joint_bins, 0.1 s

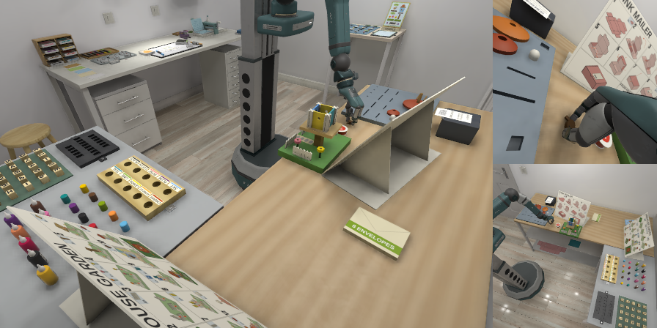R joints 30 66 92 -15 0, 597 -290 815, 1 0 -100, 86 -50 1, 7, tips 15 31 124, 16 62 125, 6 44 69. Torso joints 748. Base. Camera 877 -1315 1357, -50 60 -62, 78 63 -2

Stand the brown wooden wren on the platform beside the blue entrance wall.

127 128 127 129 116 0 128 128 128 128 128 128 128 128 128 128 128 128 128
